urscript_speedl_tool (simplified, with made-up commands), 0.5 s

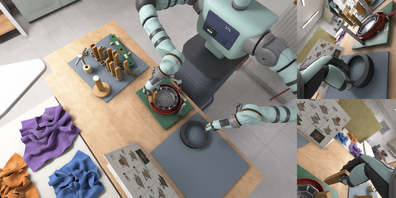R 39 761 362, 0 100 1, -88 1 -48, 7, tips 13 28 105, 21 46 106, 6 49 105. L 344 861 209, -10 98 -15, 98 12 13, 26, tips 12 -20 105, 20 -59 105, 5 -58 105. Base. Camera 952, 3 92 40, 100 -4 0

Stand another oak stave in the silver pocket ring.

right: speedl(in_tool([0.030, -0.051, 0.056, 0.00, -0.01, -0.18]), a=5)
right: rq_move(255)
right: set_thumb([0.000, 0.000, 0.000])
right: set_index([-0.001, -0.003, -0.001])
right: set_middle([0.000, 0.000, 0.000])
left: speedl(in_tool([0.000, 0.001, 0.000, 0.00, 0.00, 0.00]), a=5)
left: rq_move(171)
left: set_thumb([0.000, 0.000, 0.000])
left: set_index([0.000, 0.000, 0.000])
left: set_middle([0.000, 0.000, 0.000])
set_base([0.000, 0.000, 0.000])
